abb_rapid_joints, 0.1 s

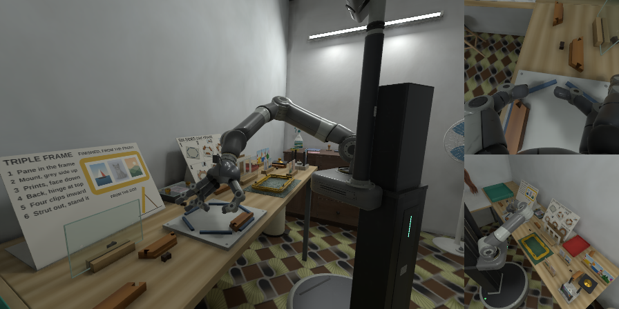R joints -22 61 71 105 -45 31 53, 100 648 78, -48 50 -72, 78 61 -9, 44, tips 0 -35 158, 30 125 157, 0 32 160, -30 125 157. Torso joints 654. Base. Camera -488 917 361, 86 -48 -16, -49 -87 0
MoveAbsJ [-22.3,60.7,71.2,104.7,-45.4,31.0,53.2], vmax, fine, tool0;
g_MoveTo 43.9;
Set_thumb [0.0,-34.8,158.2];
Set_index [30.3,124.7,156.8];
Set_middle [0.0,32.3,159.8];
Set_ring [-30.3,124.7,156.8];
Set_torso [654.3];
Set_base [0.0,0.0,0.0];

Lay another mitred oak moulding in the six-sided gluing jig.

MoveAbsJ [-18.5,67.2,70.8,110.3,-48.1,10.7,59.1], vmax, fine, tool0;
g_MoveTo 43.8;
Set_thumb [0.0,-35.5,158.2];
Set_index [30.3,124.6,157.4];
Set_middle [0.0,32.6,159.9];
Set_ring [-30.3,124.6,157.4];
Set_torso [655.1];
